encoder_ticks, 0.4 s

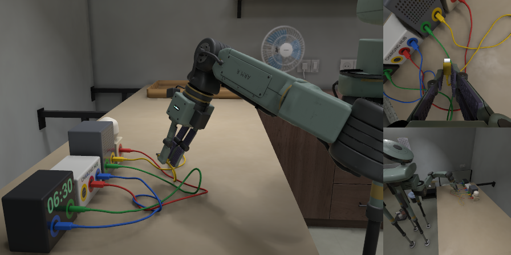R joints -75 96 69 128 91 87 -10, 674 58 77, 42 -3 -91, -63 -72 -27, 16. Torso joints 560. Base. Camera 561 814 354, 8 -96 -26, -100 -8 0
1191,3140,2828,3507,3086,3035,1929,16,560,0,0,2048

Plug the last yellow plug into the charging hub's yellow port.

1154,3088,2851,3408,3155,3003,1766,0,562,0,0,2048
